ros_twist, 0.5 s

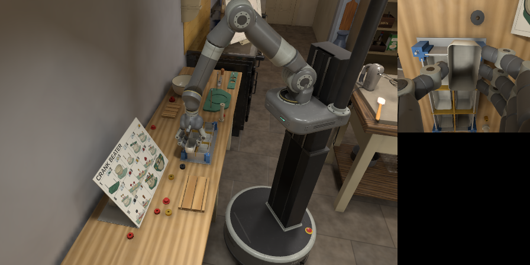R 509 -146 126, 3 -1 -100, 85 -52 3, 44, tips 0 -35 175, 30 33 178, 0 33 178, -30 32 178. Base. Camera 847 910 1036, -27 -75 -61, -94 33 1

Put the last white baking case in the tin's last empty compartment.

twist: {linear: {x: -0.029, y: -0.074, z: -0.023}, angular: {x: -0.01, y: 0.01, z: 0.06}}
gripper: {position: 0.029}
thumb: {thumb_x: 0.000, thumb_y: 0.000, thumb_z: 0.000}
index: {index_x: 0.000, index_y: 0.000, index_z: 0.000}
middle: {middle_x: 0.000, middle_y: 0.000, middle_z: 0.000}
ring: {ring_x: 0.000, ring_y: 0.000, ring_z: 0.000}
cmd_vel: {linear: {x: 0.000, y: 0.000}, angular: {z: 0.000}}
